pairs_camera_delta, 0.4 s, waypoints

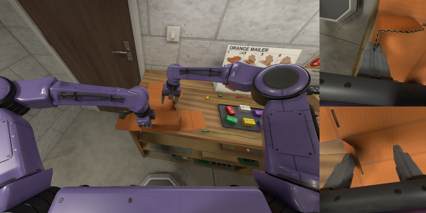R 58 -31 664, -8 61 79, -100 -4 -6, 70. L -54 96 547, 14 60 78, 0 -79 61, 3. Base. Head 0 52. Camera 558, 0 -61 -79

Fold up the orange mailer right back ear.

R: position x=+49 y=-19 z=+15 rotation rx=-17.2 ry=+2.8 rz=-2.8 grip=-41 | L: position x=+0 y=+0 z=+0 rotation rx=-0.1 ry=+0.0 rz=+0.0 grip=-2 | base forward=+0 left=+0 turn_left=+0.0 | head pan=+0.1 tilt=-0.1
